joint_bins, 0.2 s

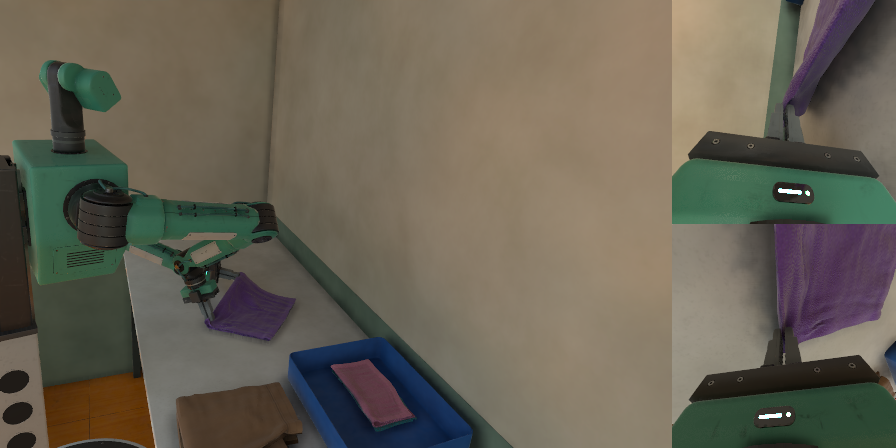R joints 83 -1 -128 101 -116 75 70, 437 4 29, 26 -27 -93, 65 -66 37, 5. L joints 21 44 -56 92 22 15 -68, 608 155 80, 69 -72 -8, -6 4 -100, 4. Torso joints 743. Base. Camera -173 -1333 889, 61 73 -32, 79 -61 11

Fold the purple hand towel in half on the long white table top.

132 127 127 130 129 133 128 0 132 126 127 127 128 126 130 0 128 128 128 128
